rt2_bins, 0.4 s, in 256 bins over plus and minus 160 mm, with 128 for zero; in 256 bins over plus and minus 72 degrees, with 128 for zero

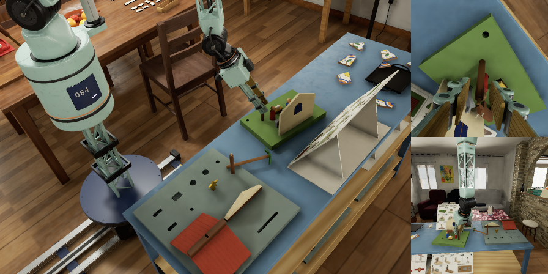R 673 466 117, 38 29 -88, -61 79 0, 36. Camera 1349 -369 1064, -55 43 -72, 70 71 -11

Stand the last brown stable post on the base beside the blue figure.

0 115 98 169 128 128 126 202
